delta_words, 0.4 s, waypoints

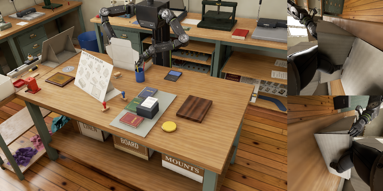R -331 1126 2172, -35 76 -55, 88 6 -48, 5, tips 12 27 103, 17 45 105, 3 44 105, -10 46 101, -23 47 91. L -143 1131 2056, -39 75 -54, 85 6 -53, 0, tips 12 -32 104, 18 -42 105, 4 -42 104, -11 -40 102, -23 -41 91. Base. Camera 1155, -4 58 81, 100 7 0

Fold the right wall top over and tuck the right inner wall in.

R left 2 up 1 tipnear 9 cw 11 tipright 12 close 5t503515495i500492497m501494497r500501501l500500501 L left 2 down 3 near 2 tipaway 0t502472486i497524486m500502499r501505497l500500500 B500500500
